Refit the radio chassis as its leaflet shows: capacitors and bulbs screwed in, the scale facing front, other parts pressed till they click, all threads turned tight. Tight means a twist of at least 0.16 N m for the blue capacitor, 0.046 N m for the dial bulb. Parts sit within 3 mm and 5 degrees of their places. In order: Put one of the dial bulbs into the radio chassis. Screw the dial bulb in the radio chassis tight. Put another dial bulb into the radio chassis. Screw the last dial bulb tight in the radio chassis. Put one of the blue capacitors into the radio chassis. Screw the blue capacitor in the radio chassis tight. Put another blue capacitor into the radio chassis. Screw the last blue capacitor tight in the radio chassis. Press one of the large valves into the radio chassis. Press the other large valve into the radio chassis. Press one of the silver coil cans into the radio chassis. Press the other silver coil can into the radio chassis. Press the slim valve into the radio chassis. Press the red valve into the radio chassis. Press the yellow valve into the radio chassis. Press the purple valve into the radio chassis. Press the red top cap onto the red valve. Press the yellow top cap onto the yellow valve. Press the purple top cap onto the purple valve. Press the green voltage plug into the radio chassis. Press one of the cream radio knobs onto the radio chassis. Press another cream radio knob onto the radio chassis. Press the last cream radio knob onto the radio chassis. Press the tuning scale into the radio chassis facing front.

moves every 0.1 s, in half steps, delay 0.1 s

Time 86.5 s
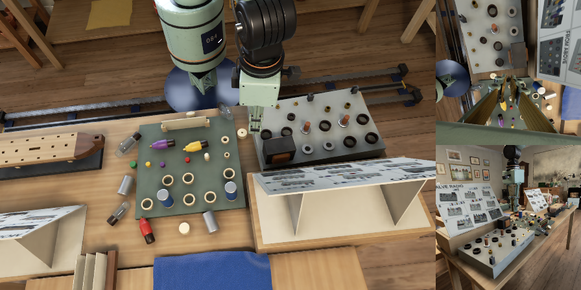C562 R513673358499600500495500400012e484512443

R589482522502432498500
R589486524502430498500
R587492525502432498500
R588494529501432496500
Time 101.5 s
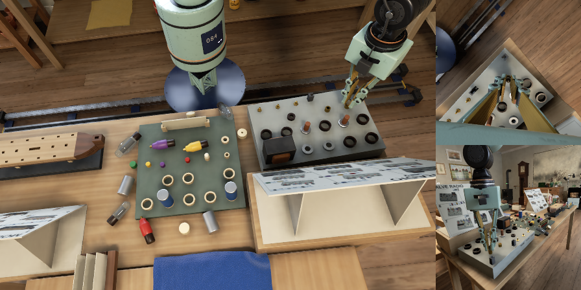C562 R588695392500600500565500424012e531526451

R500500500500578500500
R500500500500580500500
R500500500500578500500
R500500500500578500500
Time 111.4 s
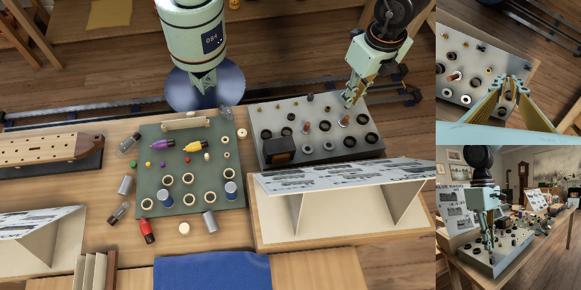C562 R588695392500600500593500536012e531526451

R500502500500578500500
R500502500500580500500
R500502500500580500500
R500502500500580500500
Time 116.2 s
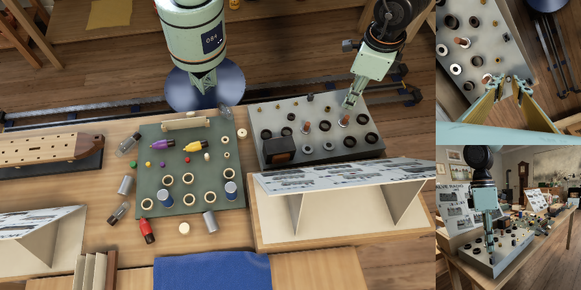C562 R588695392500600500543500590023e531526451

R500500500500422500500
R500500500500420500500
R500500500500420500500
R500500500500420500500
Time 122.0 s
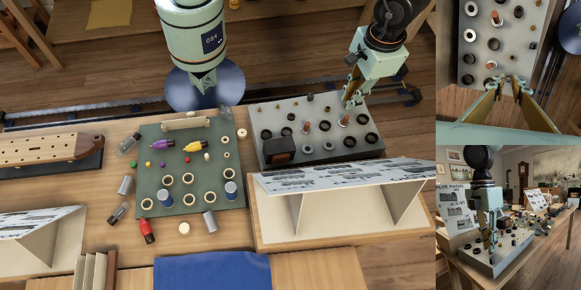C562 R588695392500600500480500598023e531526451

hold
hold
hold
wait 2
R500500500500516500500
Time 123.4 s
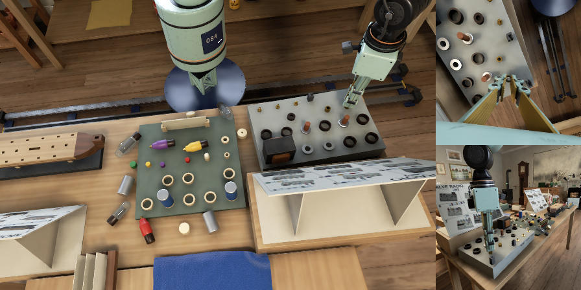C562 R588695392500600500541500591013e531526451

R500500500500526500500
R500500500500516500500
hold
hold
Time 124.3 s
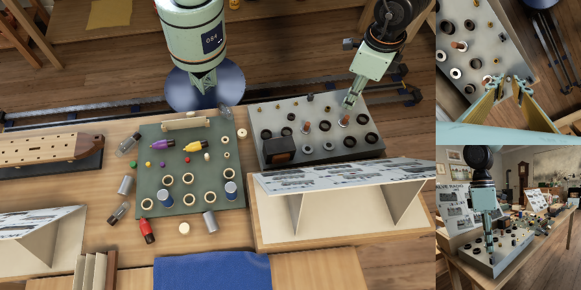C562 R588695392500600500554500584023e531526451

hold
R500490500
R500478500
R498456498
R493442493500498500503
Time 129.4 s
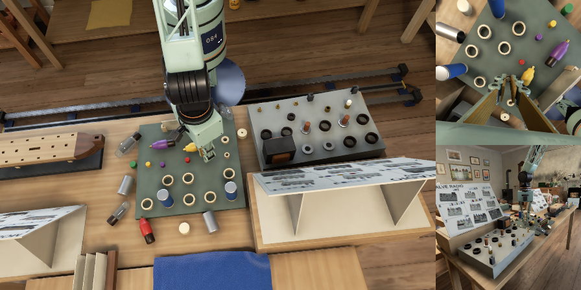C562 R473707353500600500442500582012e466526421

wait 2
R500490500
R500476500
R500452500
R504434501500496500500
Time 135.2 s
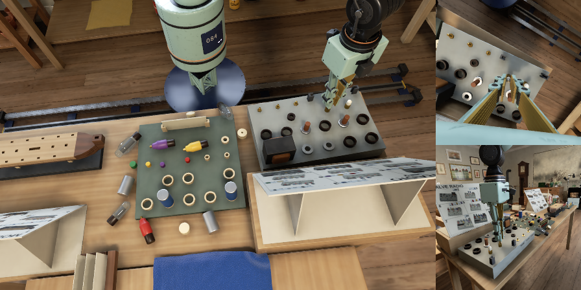C562 R572692389500600501590500543012e521520451

R500508500
R500508500
R500508500
R500506500
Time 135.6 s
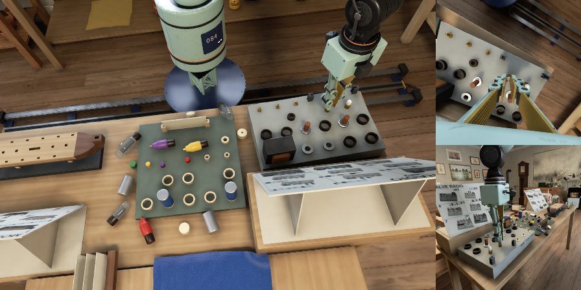C562 R572693389500600500590500543012e522521450

R500506500
R500506500
hold
R500500500
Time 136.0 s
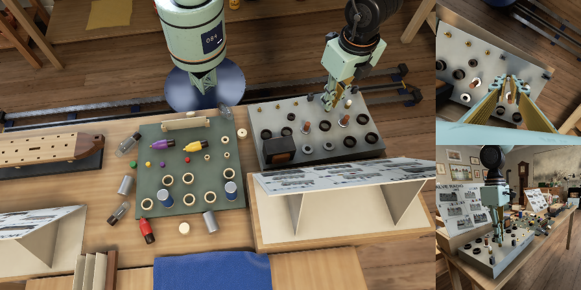C562 R572694389500600500590500543012e522521450

hold
hold
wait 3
R500500500500516500500
R500500500500534500500
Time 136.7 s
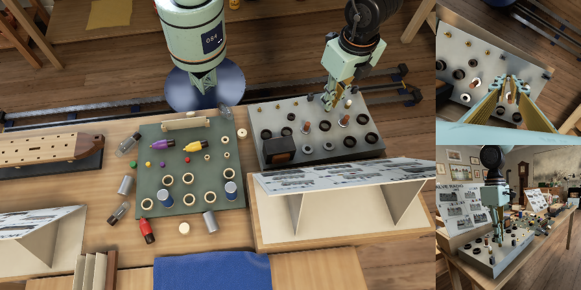C562 R572694389500600500591500542012e522521450

R500500500502554500500
R500500500502570500500
R500500500500576500500
R500500500498578500500
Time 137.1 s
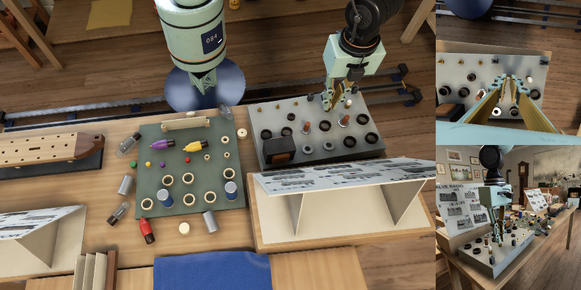C562 R572694389500600501600500498012e522522449

R500500500500578500500
R500500500502578498500
R500500500500578500500
R500500500498578500500
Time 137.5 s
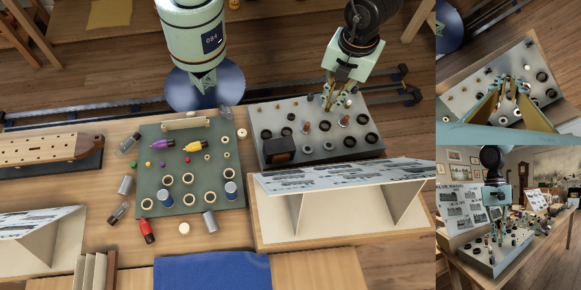C562 R572694389500600501585500448012e522522449

R500500500500578500500
R500500500500578498500
R500500500500580500500
R500500500500580502500
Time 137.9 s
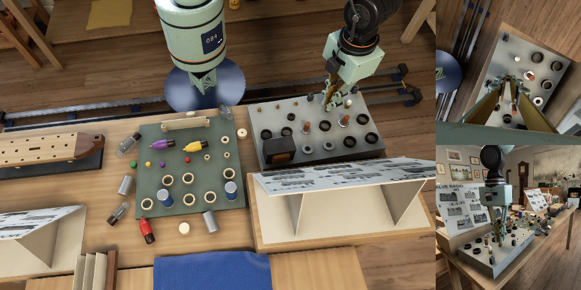C562 R572694389500600500533500406012e522521450

R500500500500578500500
R500500500500578498500
R500500500500578498500
R500500500500578500500
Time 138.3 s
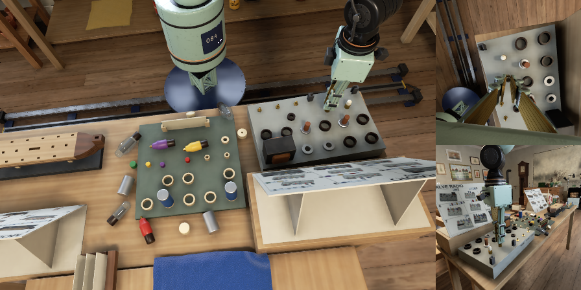C562 R572694389500600500481500402012e522521450

R500500500500578500500
R502500500500578500500
R502500500500578500500
R500500500500578500500
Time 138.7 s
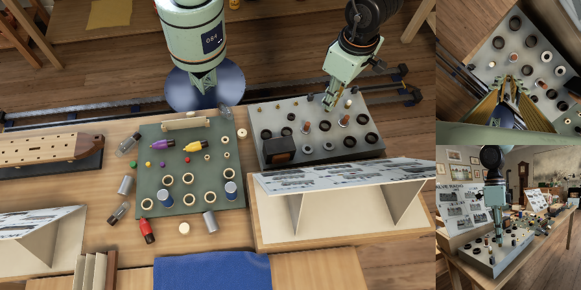C562 R572694389500600500423500436012e522522450

R500500498500580498500
R500500498500580498500
R500500498500578500500
R502500500500578500500
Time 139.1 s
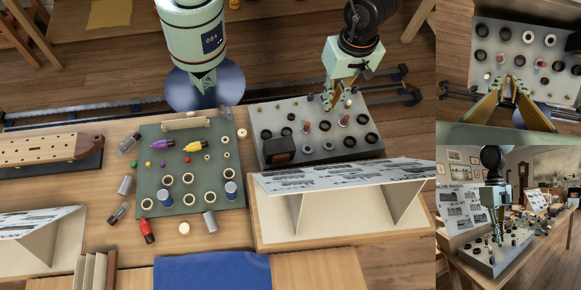C562 R572694389500600500400500492012e522522449

R500500498500578500500
R500500498500578500500
R500500498500578500500
R500500498498578500500
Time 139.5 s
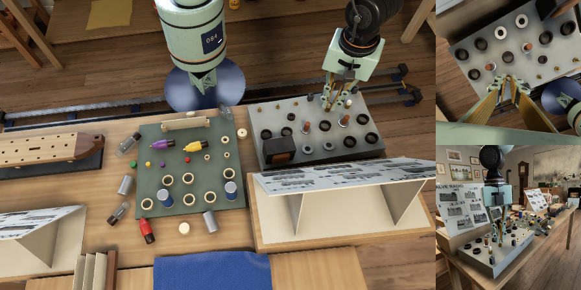C562 R572694389500600500413500549012e522522449

R500500498500580500500
R500500498500580500500
R500500498500578500500
R500500500498578500500
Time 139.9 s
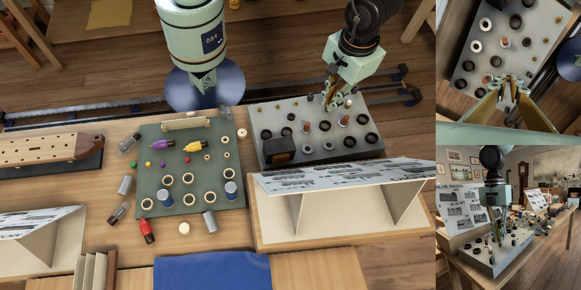C562 R572695389500600501458499591012e522522449

R500500498498578500500
R500500498500578498500
R500500498502578500500
R500500498500578500500
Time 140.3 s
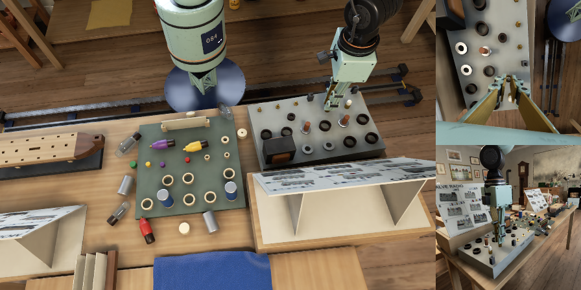C562 R572695389500600500509499600012e522522449

R500500500498568500500
R500500500498550500500
R500500500500530500500
hold
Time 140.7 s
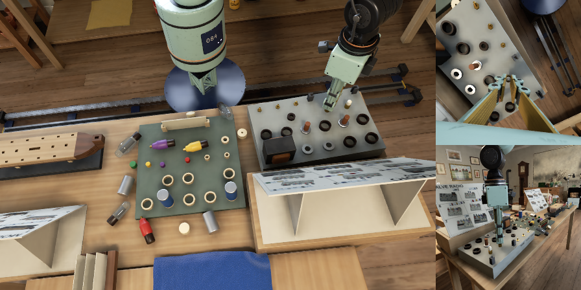C562 R572695389500600500558500582012e522522450

hold
hold
R500500498500502502510
hold
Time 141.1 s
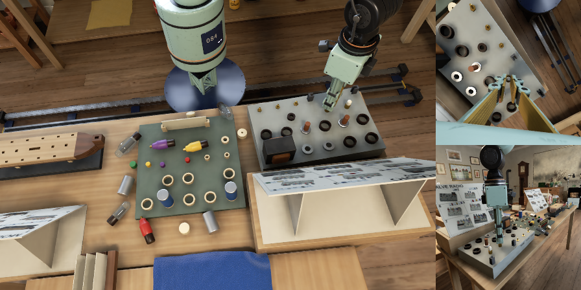C562 R572695389500600500560500580012e522522449

hold
hold
R500500500500496500500
R500500502500482500500
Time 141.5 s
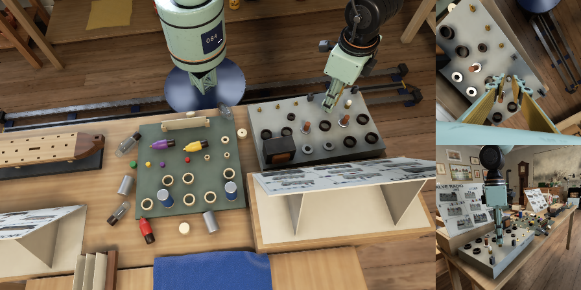C562 R572695389500600500560500580023e522522449

R500500500500466500500
R500500500500444500500
R500500500500428500500
R500500500500422500500
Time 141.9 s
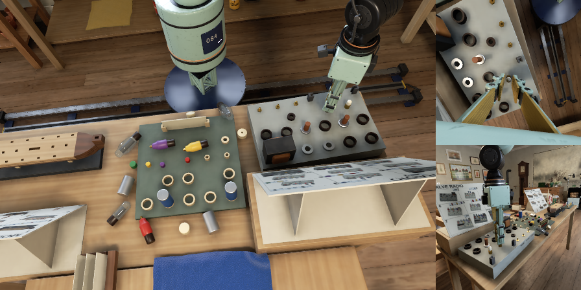C562 R572695389500600500531500595023e522522449

R500500500500420500500
R500500500500422500500
R500500500500422500500
R500500500500422500500
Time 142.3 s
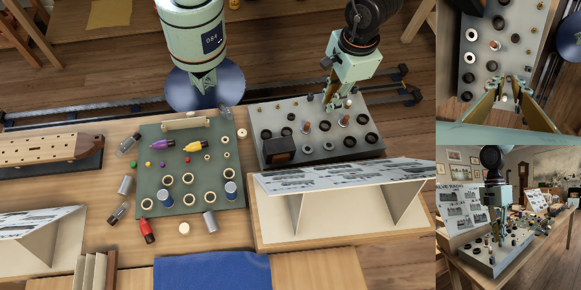C562 R572695389500600500471500596023e522522449

R500500500500422500500
R500500502500420500500
R500500502500420500500
R500500500500422500500
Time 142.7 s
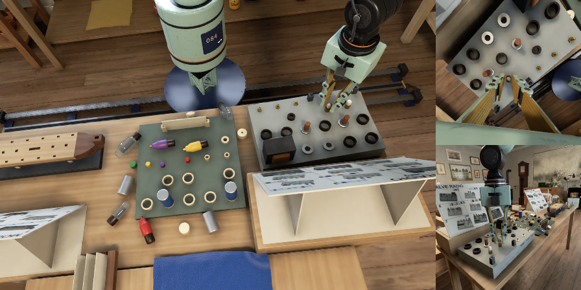C562 R572695389500600500421500562023e522522450

R500500500500422500500
R500500500500422500500
R500500500500422502500
R500500500500422502500
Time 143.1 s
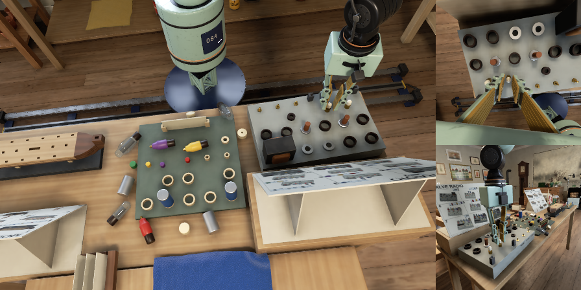C562 R572695389500600500400500506023e522521450

R500500500500422500500
R498500500500422500500
R500500500500422500500
R500500500500422500500
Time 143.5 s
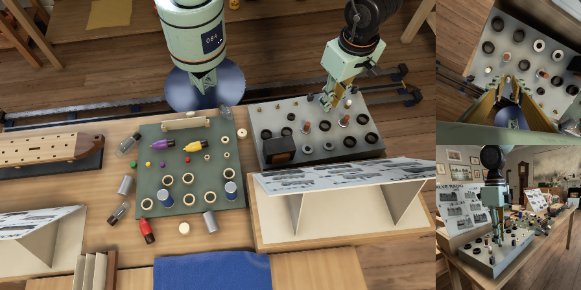C562 R572695389500600500414500448023e522522450

R500500500500422500500
R500500500500420500500
R500500500500420500500
R500500500500422500500
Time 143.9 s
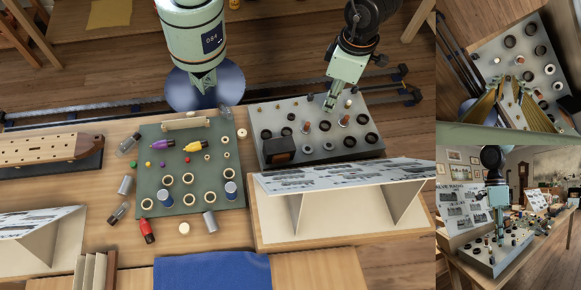C562 R572695389500600500460500408023e522522450

R500500500500422500500
R500500500500422500500
R500500500500422500500
R500500500500422502500
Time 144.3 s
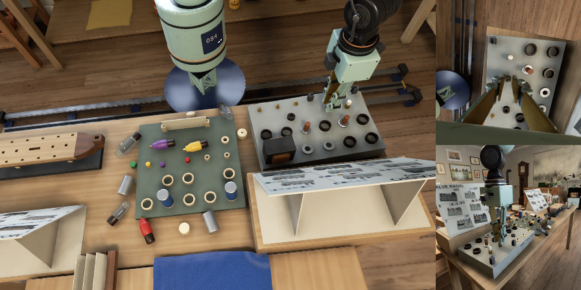C562 R572695389500600500519500402023e522522449

R500500500500422502500
R500500500500422500500
R500500500500422500500
R500500500500422500500
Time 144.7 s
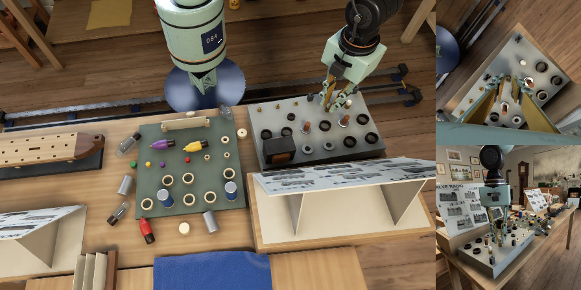C562 R572695389500600500571500430023e522522449

R500500500500422500500
R500500500500422500500
R500500500500420500500
R500500500500420500500
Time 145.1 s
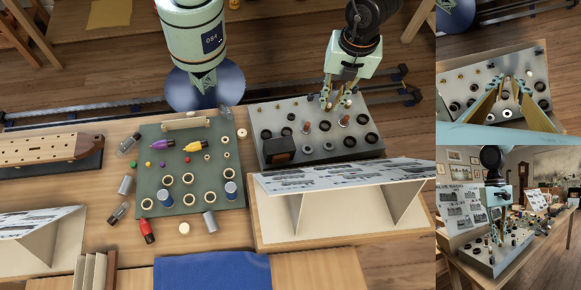C562 R572695389500600500599500483023e522522450

R500500500500422500500
R500500500500436500500
R500500500502452500477
R500500500502474500500
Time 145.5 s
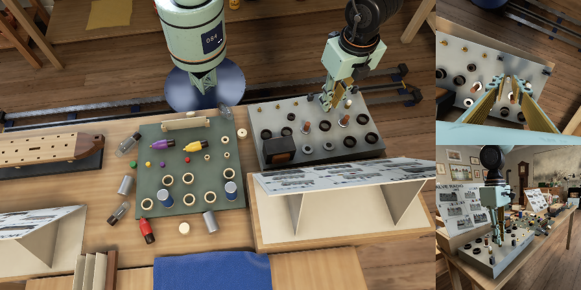C562 R572695389500600500593500536023e522522450

R500500498500492500500
hold
hold
hold
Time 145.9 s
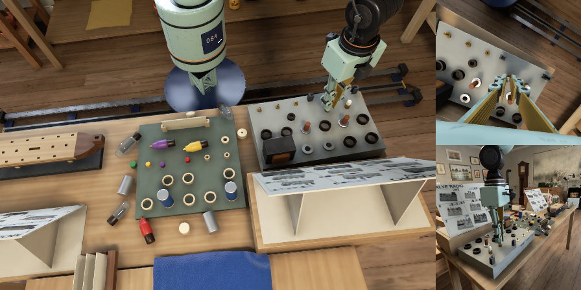C562 R572695389499600500590500543012e522522449

R500500500500516498500
R500500500500534500500
R500500500500554500500
R500500500500570500500
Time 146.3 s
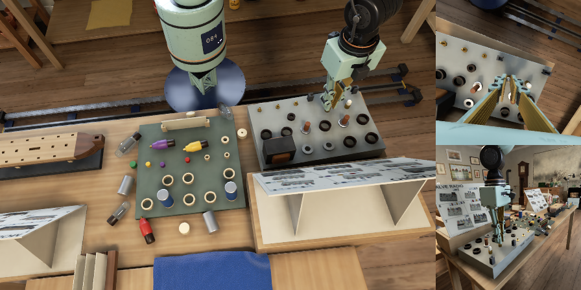C562 R572695389500600500595500531012e522522449

R500500500500578498500
R500500500500578500500
R500500500500578502500
R500500500498578500500
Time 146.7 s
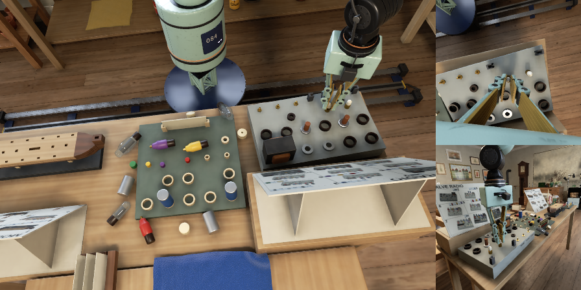C562 R572695389500600500597500475012e522522449

R500500500500578498500
R500500498502578498500
R500500498500580500500
R500500500498580502500
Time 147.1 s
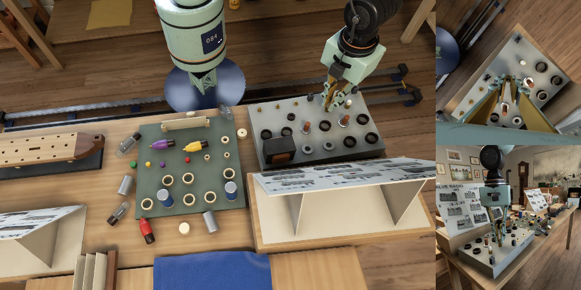C562 R572695389500600501559501420012e522522449

R500500500498578500500
R500500500502578498500
R500500500502578498500
R500500500500578502500
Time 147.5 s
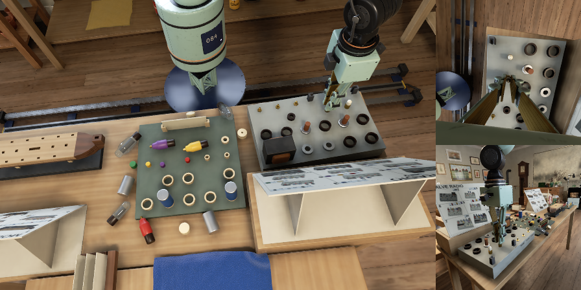C562 R572695389501600501503501400012e522522449

R500500500498578502500
R500500500500578500500
R500500500502578498500
R500500500500580500500
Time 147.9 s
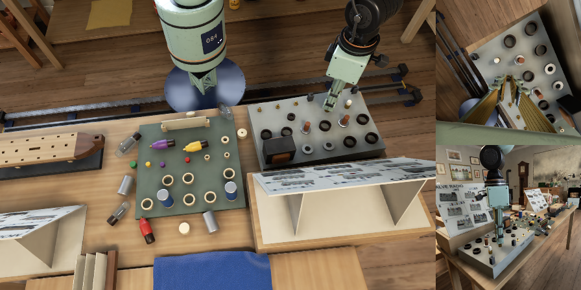C562 R572695389500600500446500416012e522522449

R500500500498580500500
R500500500500578500500
R500500500502578498500
R500500500500578500500
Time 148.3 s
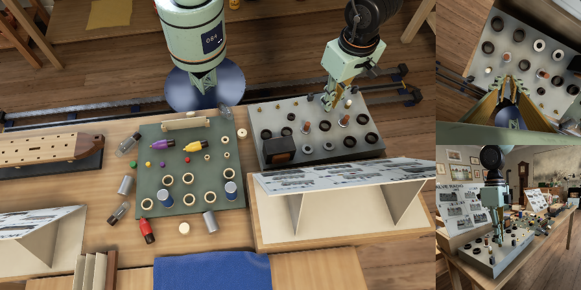C562 R572695389500600500407500462012e522522449

R500500500498578500500
R500500500500578500500
R500500500502580498500
R500500500500580500500
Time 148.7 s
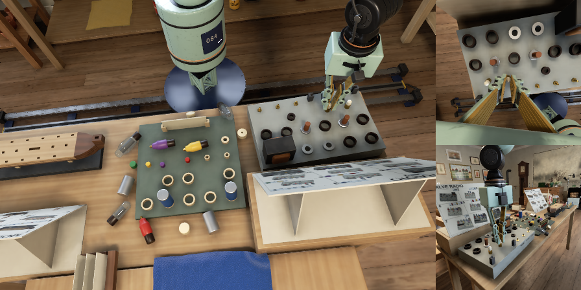C562 R572695389500600500402500522012e522522449

R500500500500578500500
R500500500500578500500
R500500500500578498500
R500500500500578500500
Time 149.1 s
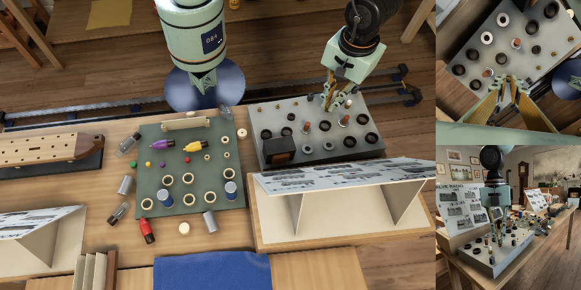C562 R572695389500600500433500574012e522522449

R500500500500578500500
R500500500500580498500
R500500500500580498500
R500500500500578500500
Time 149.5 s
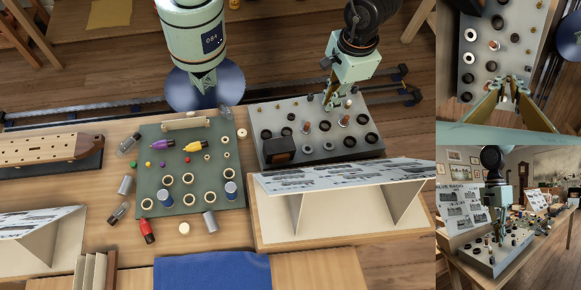C562 R572695389500600500487500599012e522522449

R500500500500578502500
R500500500498578500500
R500500500500566500500
R500500500500550498500
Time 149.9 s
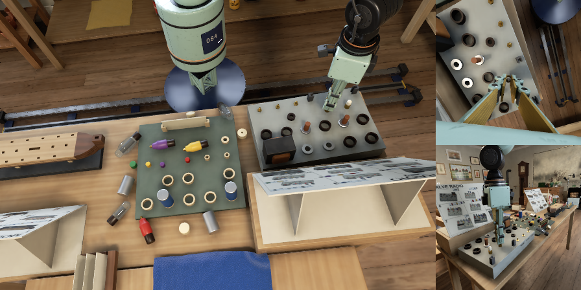C562 R572695389500600500545501589012e523522449

R500500500500530500500
hold
hold
R500500500500500498500
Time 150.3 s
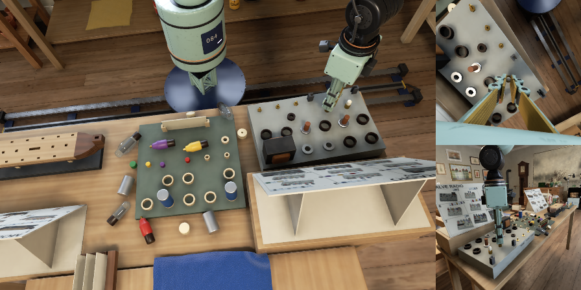C562 R572695389499600500560500580012e523522449

hold
R500500500500500500510
hold
hold
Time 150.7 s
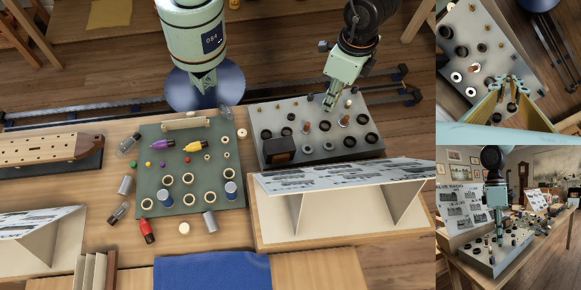C562 R572695389500600500560500580012e522522449

hold
hold
hold
hold
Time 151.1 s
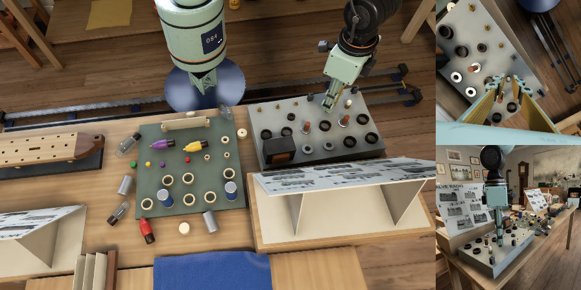C562 R572695389500600500560500580022e522522449

R500500500500490500500
R500500500500476500500
R500500500500456500500
R500500500500434500500
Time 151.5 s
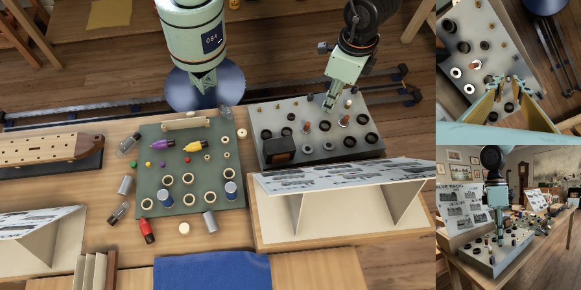C562 R572695389500600500550500587022e522522449

R500500500500422500500
R500500500500422500500
R500500500500422500500
R500500500500420500500
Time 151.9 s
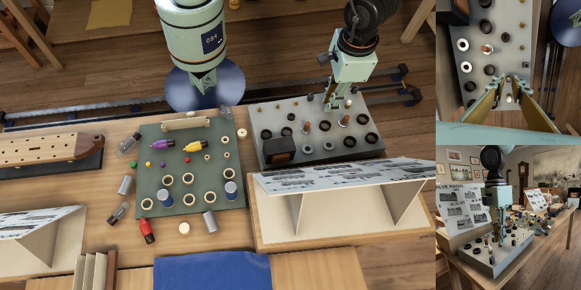C562 R572695389500600500501500600022e522522449

R500500500500420500500
R500500500500422500500
R500500500500422500500
R500500500500422500500
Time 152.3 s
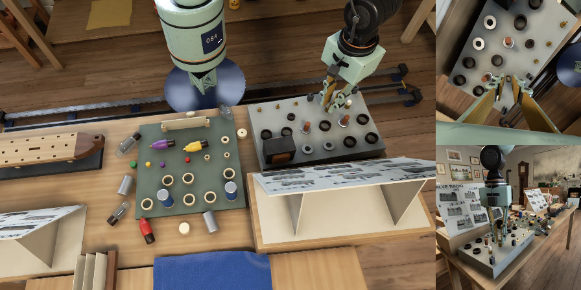C562 R572695389500600500438500578022e522522449

R500500500500422500500
R500500500500422500500
R500500500500422500500
R500500500500420500500
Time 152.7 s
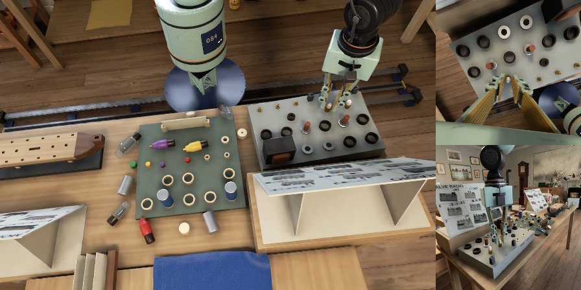C562 R572695389500600500404500529022e522522449

R500500500500420500500
R500500500500422500500
R500500500500422500500
R500500500500422500500
